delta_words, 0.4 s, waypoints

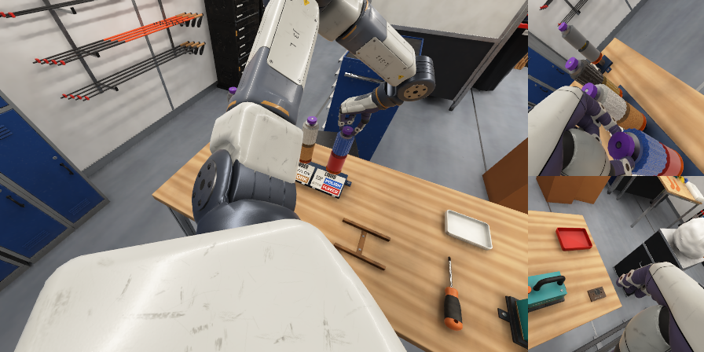R 576 193 -100, 0 100 0, 98 0 19, 96, tips 15 -12 123, 21 106 124, 4 106 125, -13 107 122, -28 104 102. L 268 411 549, 0 100 0, 75 0 -66, 15, tips 15 -26 124, 15 -67 125, 6 -45 64, -10 -43 57, -22 -41 52. Base. Head 79 49. Camera 648, 0 76 65, 100 0 0

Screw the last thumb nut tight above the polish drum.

R right 0 tipaway 0 L up 1 cw 50 close 15t500489497i502512497m500500499r500500499l500500499 E499500
